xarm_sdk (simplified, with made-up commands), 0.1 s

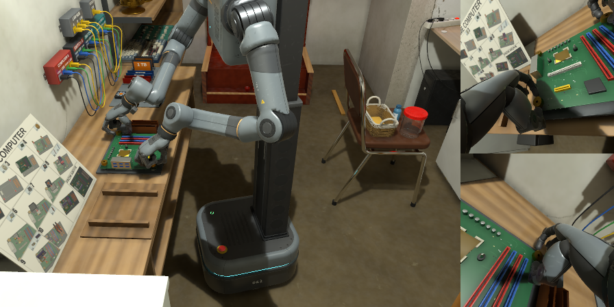R 505 -82 29, 0 -1 -100, 96 -29 0, 15, tips 17 24 107, 26 67 109, 6 44 70, -13 41 62. L 392 154 30, 0 0 -100, -99 -13 0, 13, tips 17 -25 107, 26 -66 108, 6 -44 66, -13 -42 59. Base. Camera 366 1248 872, -18 -78 -60, -97 23 0
right.set_servo_cartesian([505.0, -81.8, 29.1, 179.8, 0.5, 73.0])
right.set_gripper_position(129)
right.move_thumb(17.3, 24.4, 107.4)
right.move_index(25.8, 67.1, 109.3)
right.move_middle(5.6, 43.8, 69.8)
right.move_ring(-13.3, 41.1, 62.3)
left.set_servo_cartesian([391.6, 154.1, 30.1, -179.9, 0.2, -82.4])
left.set_gripper_position(119)
left.move_thumb(17.3, -25.3, 106.8)
left.move_index(25.8, -66.5, 108.2)
left.move_middle(5.6, -44.1, 65.9)
left.move_ring(-13.5, -42.2, 58.8)
base.move(0.0, 0.0, 0.0)

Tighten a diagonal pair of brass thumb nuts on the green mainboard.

right.set_servo_cartesian([508.0, -80.4, 29.2, 180.2, 0.1, 100.0])
right.set_gripper_position(118)
right.move_thumb(17.3, 26.7, 107.4)
right.move_index(25.7, 65.3, 108.8)
right.move_middle(5.6, 43.8, 74.3)
right.move_ring(-13.3, 40.0, 65.8)
left.set_servo_cartesian([391.0, 154.1, 30.7, -179.6, 0.5, -55.3])
left.set_gripper_position(109)
left.move_thumb(17.3, -27.2, 107.6)
left.move_index(25.8, -64.9, 109.2)
left.move_middle(5.6, -43.6, 73.5)
left.move_ring(-13.5, -40.8, 64.7)
base.move(-0.1, 0.0, 0.0)
